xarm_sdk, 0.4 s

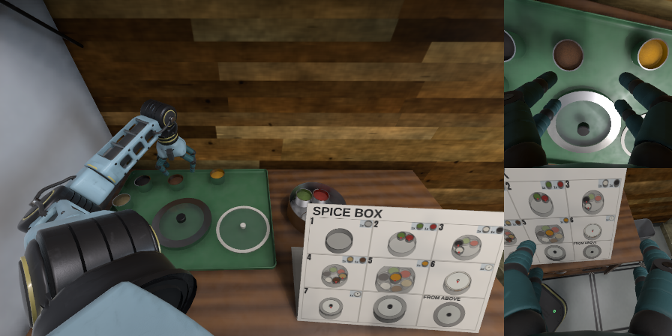R 442 -199 296, 60 43 -67, 61 -79 4, 112, tips 19 -66 131, 19 66 131, -19 66 131, -19 -66 131. L 331 631 135, 11 14 -98, 83 -56 1, 68, tips 19 42 131, 19 -42 131, -19 -42 131, -19 42 131. Base. Head 45 42. Camera 111 60 636, 52 52 -67, 71 -71 0
right.set_servo_cartesian([441.8, -198.8, 296.2, 176.9, -47.6, 39.7])
right.set_gripper_position(850)
right.move_thumb(18.6, -65.9, 131.1)
right.move_index(18.6, 65.7, 131.2)
right.move_middle(-18.6, 65.7, 131.2)
right.move_ring(-18.6, -65.7, 131.2)
left.set_servo_cartesian([331.4, 630.5, 135.5, 179.4, -10.0, 55.7])
left.set_gripper_position(514)
left.move_thumb(18.6, 41.9, 130.7)
left.move_index(18.6, -41.9, 131.4)
left.move_middle(-18.6, -41.8, 131.0)
left.move_ring(-18.6, 41.7, 130.8)
base.move(0.0, 0.0, 0.0)
head.move(45.0, 42.1)

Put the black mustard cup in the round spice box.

right.set_servo_cartesian([441.7, -198.8, 296.3, 176.8, -47.6, 39.7])
left.set_servo_cartesian([274.4, 732.2, 120.2, 180.3, -10.2, 63.7])
left.set_gripper_position(515)
left.move_thumb(18.6, 42.1, 130.7)
left.move_index(18.6, -42.2, 131.4)
left.move_middle(-18.6, -42.1, 131.0)
left.move_ring(-18.6, 42.5, 130.8)
